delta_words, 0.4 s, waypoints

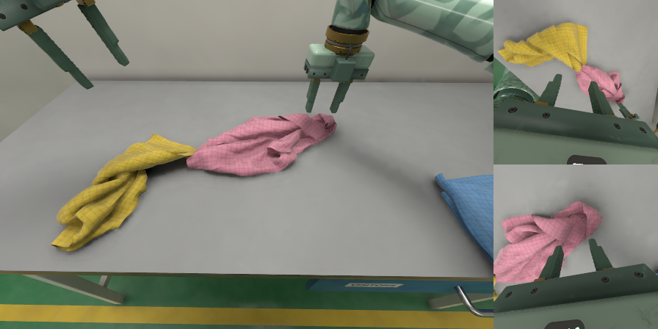R 172 253 406, -2 100 -1, 100 2 0, 47. L -206 119 293, 17 98 14, 64 -22 74, 50. Base. Head 0 48. Camera 485, 0 74 67, 100 0 0

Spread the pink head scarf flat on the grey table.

R down 7 away 3 ccw 13 L right 0 B500500500
